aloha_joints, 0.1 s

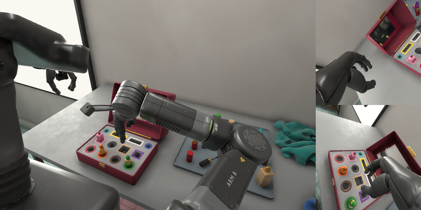R joints 99 23 -66 124 68 -90 59, 416 29 130, -3 4 -100, 79 61 0, 33, tips 15 23 124, 24 71 126, 6 71 125, -10 41 64, -22 40 58. L joints 108 70 -59 110 94 -87 17, 482 297 224, 0 0 -100, -90 44 -1, 32, tips 15 -23 125, 24 -71 125, 6 -70 125, -10 -40 66, -22 -39 60. Torso joints 145. Base. Camera -7 -254 559, 80 29 -53, 34 -94 0
[1.888, 1.213, -1.032, 1.926, 1.645, -1.516, 0.289, 0.34, 0.015, -0.023, 0.125, 0.024, -0.071, 0.125, 0.006, -0.070, 0.125, -0.010, -0.040, 0.066, -0.022, -0.039, 0.060, 1.724, 0.410, -1.156, 2.160, 1.183, -1.565, 1.026, 0.34, 0.015, 0.023, 0.124, 0.024, 0.071, 0.126, 0.006, 0.071, 0.125, -0.010, 0.041, 0.064, -0.022, 0.040, 0.058, 0.145, 0.000, 0.000, 0.000]

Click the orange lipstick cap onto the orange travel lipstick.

[1.887, 1.216, -1.032, 1.925, 1.646, -1.516, 0.287, 0.33, 0.015, -0.024, 0.124, 0.024, -0.071, 0.125, 0.006, -0.069, 0.125, -0.010, -0.040, 0.066, -0.021, -0.039, 0.059, 1.681, 0.569, -1.116, 2.172, 1.218, -1.526, 0.898, 0.35, 0.015, 0.023, 0.124, 0.024, 0.071, 0.126, 0.006, 0.070, 0.125, -0.010, 0.041, 0.064, -0.021, 0.039, 0.058, 0.145, 0.000, 0.000, 0.000]
